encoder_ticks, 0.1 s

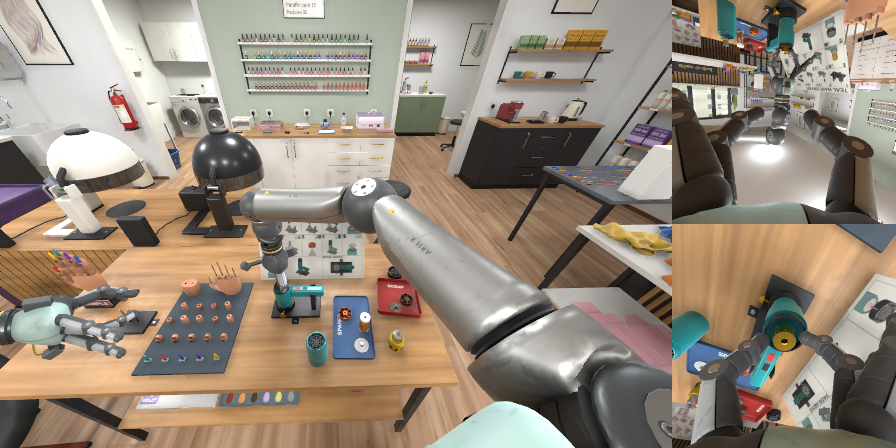R joints 95 3 -114 55 -73 17 137, 643 -59 138, -1 -1 -100, 99 10 -1, 34, tips 0 -26 145, 23 102 129, 0 25 146, -23 101 131. L joints 81 71 -92 88 -31 55 -37, 584 266 293, 17 -93 -34, 98 17 0, 44, tips 0 31 145, 23 -101 131, 0 -30 147, -23 -101 131. Torso joints 766. Base. Head -24 36. Camera 136 -32 728, 74 -32 -59, -40 -92 0
3126,2088,754,2677,1212,2242,3610,34,0,-26,145,23,102,129,0,25,146,-23,101,131,2970,2852,1006,3049,1693,2673,1621,44,0,31,145,23,-101,131,0,-30,147,-23,-101,131,766,0,0,2048,1779,2461

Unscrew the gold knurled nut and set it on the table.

3101,2094,813,2661,1174,2190,3823,33,0,-26,145,23,102,129,0,26,146,-23,103,129,2970,2852,1006,3049,1693,2673,1621,44,0,31,145,23,-103,128,0,-30,147,-23,-103,129,767,0,0,2048,1781,2461
